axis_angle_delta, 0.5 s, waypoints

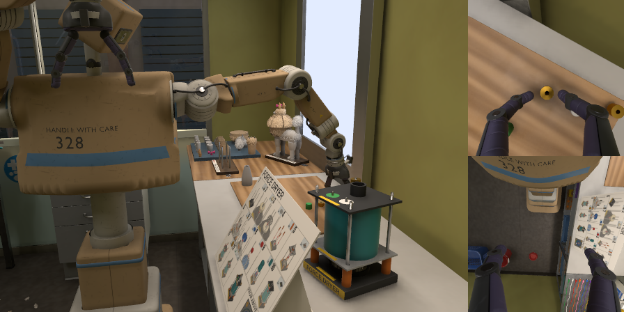R 281 46 524, 0 0 -100, 0 100 0, 126, tips 0 -74 146, 0 74 147. L -129 791 52, -14 24 -96, 86 51 0, 39, tips 0 28 146, 0 -28 146. Base. Camera 1141 190 576, -95 16 -26, 17 99 -2

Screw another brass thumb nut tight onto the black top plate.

right position: 0.0 0.0 0.0
left position: 0.2 0.1 -2.7; rotation: -0.98 -0.12 0.16 0.1; gripper: 3.6; thumb: 0.0 -0.1 0.0; index: 0.0 0.3 0.1
base: 0.0 0.0 0.0
